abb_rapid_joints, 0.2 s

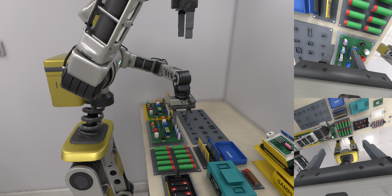R joints 148 16 -107 85 -35 98 -115, 339 -37 497, 0 0 -100, 0 -100 0, 110. L joints 66 33 -81 114 -110 94 172, 367 89 105, 0 0 -100, -100 -6 0, 48. Torso joints 473. Base. Camera 197 -693 523, 2 94 -35, 100 -3 -3
T_ROB_R: MoveAbsJ [148.3,16.3,-106.6,85.4,-35.3,98.2,-115.3], vmax, fine, tool0;
T_ROB_R: g_MoveTo 110.0;
T_ROB_L: MoveAbsJ [66.4,32.8,-81.2,113.6,-110.1,93.8,171.7], vmax, fine, tool0;
T_ROB_L: g_MoveTo 47.9;
Set_torso [473.4];
Set_base [0.0,0.0,0.0];

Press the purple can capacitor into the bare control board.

T_ROB_L: MoveAbsJ [71.6,32.0,-77.7,110.5,-104.1,97.5,169.0], vmax, fine, tool0;
T_ROB_L: g_MoveTo 53.9;
Set_base [0.1,-0.1,0.0];
